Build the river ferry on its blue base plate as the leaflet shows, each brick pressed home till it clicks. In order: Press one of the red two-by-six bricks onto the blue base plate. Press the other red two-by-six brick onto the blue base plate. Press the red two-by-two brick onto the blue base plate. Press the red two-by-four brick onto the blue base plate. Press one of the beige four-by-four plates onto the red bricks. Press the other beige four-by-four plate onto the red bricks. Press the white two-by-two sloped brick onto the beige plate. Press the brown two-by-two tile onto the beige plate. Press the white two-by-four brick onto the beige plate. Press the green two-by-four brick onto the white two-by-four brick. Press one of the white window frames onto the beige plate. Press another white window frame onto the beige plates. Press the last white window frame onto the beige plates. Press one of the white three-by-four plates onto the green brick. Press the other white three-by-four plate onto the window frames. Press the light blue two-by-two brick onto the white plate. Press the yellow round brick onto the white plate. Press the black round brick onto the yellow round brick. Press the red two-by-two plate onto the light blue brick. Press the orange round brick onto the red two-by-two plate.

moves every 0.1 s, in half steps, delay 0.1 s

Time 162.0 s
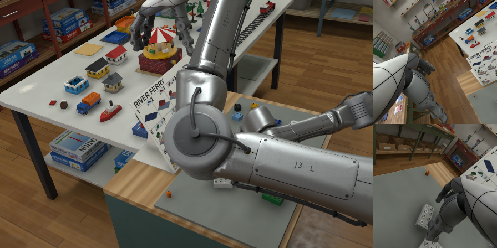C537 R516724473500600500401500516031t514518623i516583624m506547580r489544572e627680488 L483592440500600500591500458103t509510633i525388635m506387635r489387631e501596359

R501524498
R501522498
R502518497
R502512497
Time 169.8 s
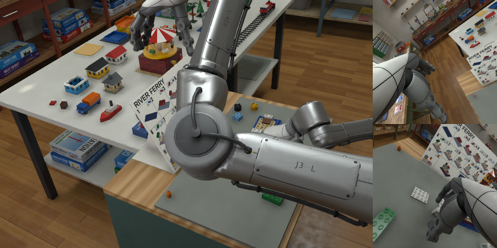C537 R555718477499600500419499558031t514518623i517583624m507547580r489543571e663684482 L483592440500600500591500458103t509510633i525388635m506387635r489387631e501596359

R502516400501508498500e474540436
R503516426
R502516448498502499500
R502514471498502499500
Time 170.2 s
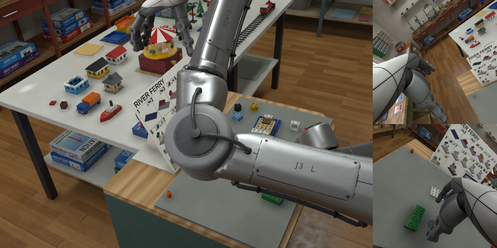C537 R556721459499600501422499562031t514518623i517583624m507547580r489543571e658692469 L483592440500600500591500458103t509510633i525388635m506387635r489387631e501596359

R501512483
hold
R501502496
hold
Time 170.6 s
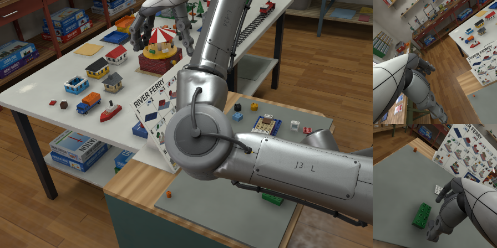C537 R556724456500600500422500563031t514518623i517583624m507547580r489543571e658694466 L483592440500600500591500458103t509510633i525388635m506387635r489387631e501596359

hold
R499506494
R496514489
R494522488
R494524488500498500500
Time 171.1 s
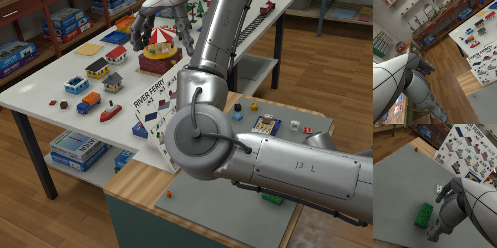C537 R555726455500600500422500563031t514518623i517583624m507547580r489543571e658694465 L483592440500600500591500458103t509510633i525388635m506387635r489387631e501596359

R496522492
R499518494
R502514497
R501510498
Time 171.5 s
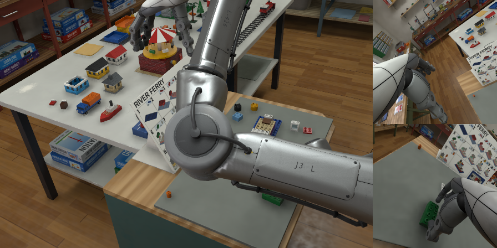C537 R554730454500600500422500562031t514518623i517583624m507547580r489543571e658695464 L483592440500600500591500458103t509510633i525388635m506387635r489387631e501596359

R501508498
R501506498t500501499i500499499
R501506498t501505499i500495499
R501508498t502508500i501492500
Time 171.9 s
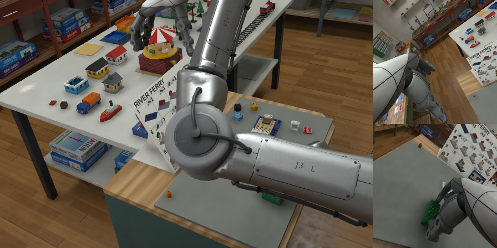C537 R554732454500600500422500562030t514519622i517582624m507547580r489543571e658695463 L483592440500600500591500458103t509510633i525388635m506387635r489387631e501596359

Rt501506500i501495500
R502504497t500504499i500497499m500500499r500500499
Rt500508498i501492497m500500497r500500497
Rt501512498i502488497
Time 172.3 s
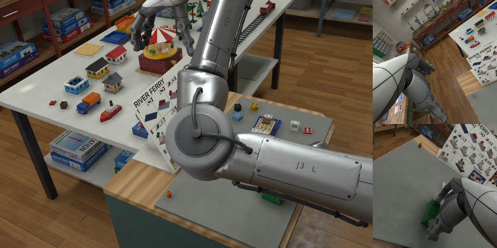C537 R554733454500600500422500562028t515520622i517581623m507547580r489543571e658695463 L483592440500600500591500458103t509510633i525388635m506387635r489387631e501596359

R501502498t501512498i502488497m500500497r500500497
R501492498t501512498m500500497r500500497e493498509
R502480501t501512498m500500497r500500497
R502466514t501512498m500500497r500500497
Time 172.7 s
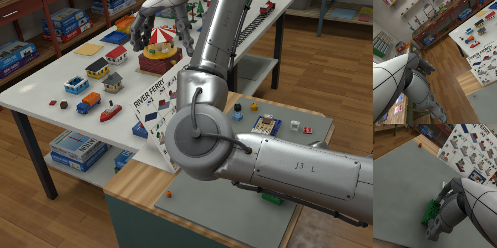C537 R554732454500600500422500562028t515520622i517581623m507547575r489543567e658695464 L483592440500600500591500458103t509510633i525388635m506387635r489387631e501596359

R501458531501498498500t501512498m500500497r500501497
R501452560501494498500t501512498m500500497r500501497
R499452586500492497500t501512497m500500497r500501497e497464574
R500456607501492496500t501512497m500500497e502452585
